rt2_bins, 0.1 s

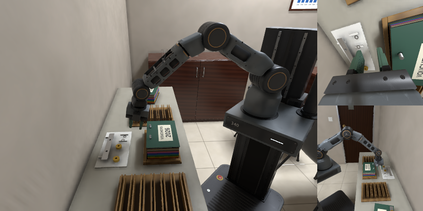R 492 -374 98, 5 -20 -98, -68 71 -18, 35. Base. Camera 908 212 569, -61 -64 -46, -72 70 -1

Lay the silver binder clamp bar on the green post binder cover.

0 130 117 119 139 132 133 160 128 128 128
